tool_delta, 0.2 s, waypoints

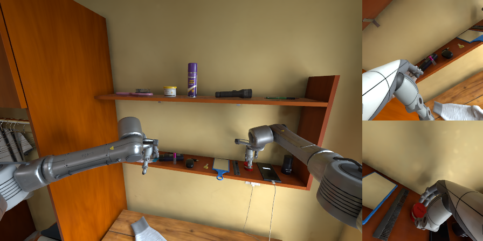R 362 419 701, 2 100 5, 38 -5 93, 41, tips 14 22 134, 26 79 135, 7 78 135, -11 44 68. L -135 352 591, 1 100 9, -16 9 -98, 104, tips 9 11 133, 26 -112 135, 7 -112 135, -11 -43 72. Camera 457, 0 26 97, 100 0 0

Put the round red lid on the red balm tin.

R498498506500500500497t500502500i500499500m500499500r500500500 L500500500t500500500i500500500m500500500r500500499
